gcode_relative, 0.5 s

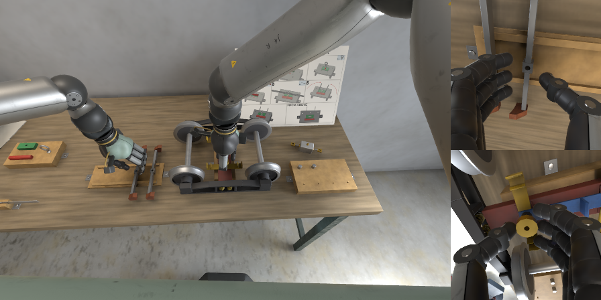R 492 12 119, -1 0 -100, 99 -10 -1, 24, tips 0 -20 145, 23 17 147, 0 22 147, -23 16 147. L 500 321 63, 1 -12 -99, -7 99 -12, 32, tips 0 25 145, 23 -24 146, 0 -24 147, -23 -24 146. Base. Head 1 54. Camera 129 4 680, 58 1 -81, 2 -100 0

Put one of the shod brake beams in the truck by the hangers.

T1 G91 G1 X-1.5 Y1.8 Z-0.3 A0.1 B-0.1 C-30.2 S5.5
T1 M100 (thumb) 0.0 19.3 -10.8
T1 M100 (index) 0.0 -9.7 -4.5
T1 M100 (middle) 0.0 -17.1 -6.0
T1 M100 (ring) 0.0 -10.2 -5.2
T2 G91 G1 X0.0 Y0.0 Z0.0 A0.0 B0.0 C0.0 S32.3
